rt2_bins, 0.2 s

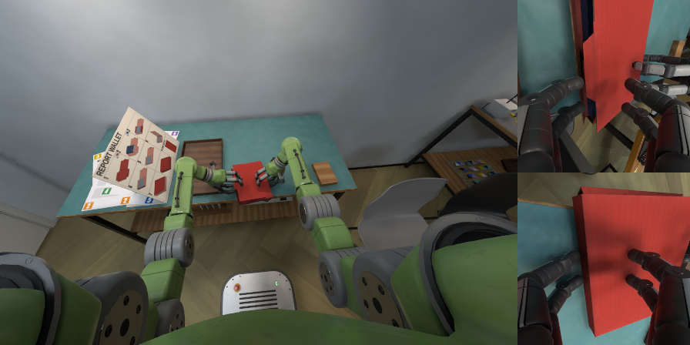R 565 -78 30, -7 43 -90, -15 89 44, 58, tips 18 -37 146, 18 38 147, -18 37 147, -18 -37 147. L 540 66 65, 9 -67 -74, 11 -73 67, 50, tips 18 33 147, 18 -33 147, -18 -33 147, -18 33 147. Base. Head -5 55. Camera 105 -7 782, 57 -5 -82, -9 -100 0

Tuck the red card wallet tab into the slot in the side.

0 128 128 128 128 128 128 137 128 128 128 128 128 128 128 128 128 128 128 128 138 130 130 123 127 132 155 128 128 128 128 128 128 128 128 128 128 128 128 128 128 128 128 128
